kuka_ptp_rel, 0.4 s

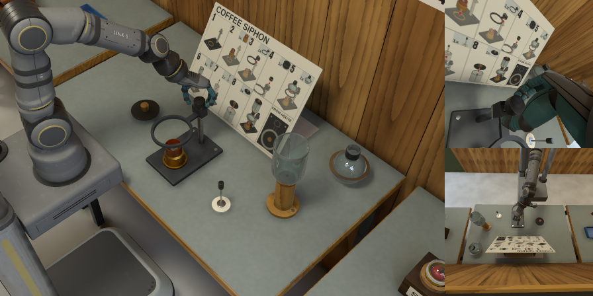R joints 15 -2 4 130 -44 27 68, 429 -117 182, -1 1 -100, 73 -68 -1, 38, tips 13 14 104, 18 64 106, 4 64 105. Torso joints 512. Base. Camera -213 -915 1178, 44 48 -76, 74 -68 0

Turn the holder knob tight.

PTP_REL {A1 -7.15, A2 -0.12, A3 -14.18, A4 -0.06, A5 47.02, A6 -4.76, A7 -66.55}
GRIP(37.1)
